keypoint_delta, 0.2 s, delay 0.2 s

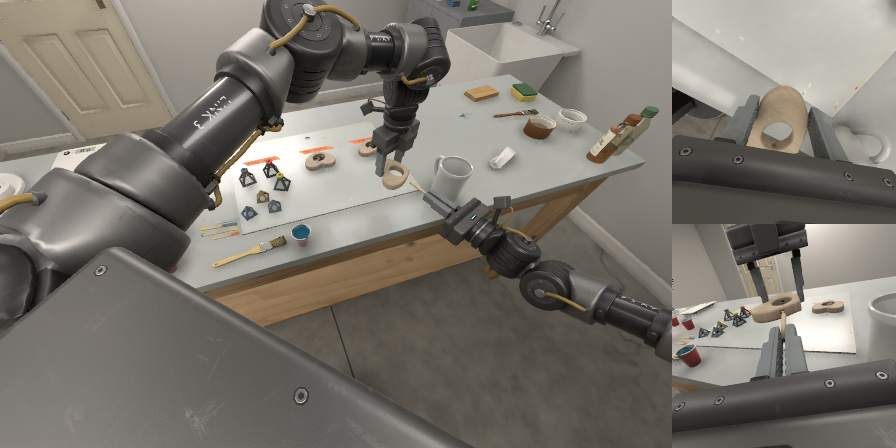R 227 469 436, -63 0 77, 77 0 63, 5. L 138 465 543, 0 100 1, 78 0 62, 56. Camera 588, 0 80 60, 100 0 0

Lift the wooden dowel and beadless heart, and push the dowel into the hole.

R491500509504501504496501498 L500500500492500494507500507
